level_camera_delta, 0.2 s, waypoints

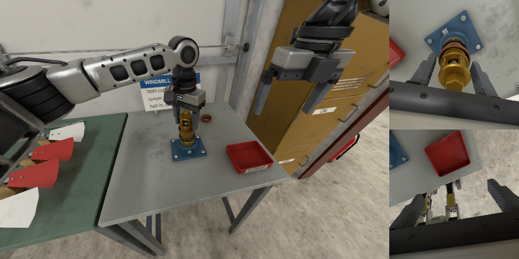R 208 160 263, 0 100 0, 100 0 4, 110. L -27 268 345, 0 100 0, -85 0 53, 59. Base. Head -2 40. Camera 396, 0 65 76, 100 0 0

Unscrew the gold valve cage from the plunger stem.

R499500500 L500500500500484500475 B500500500
